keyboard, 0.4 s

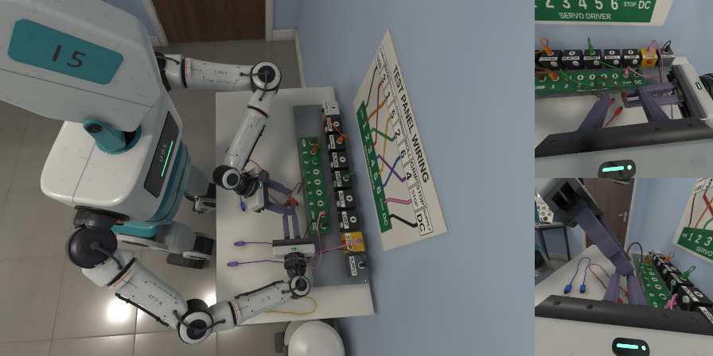R 78 952 257, -6 17 98, 100 0 7, 15. L 76 929 270, 72 69 -7, 7 -17 -98, 65. Base. Camera 1069, 1 93 36, 100 -1 0

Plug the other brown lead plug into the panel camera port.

R> x15 L> f1 s1 x40
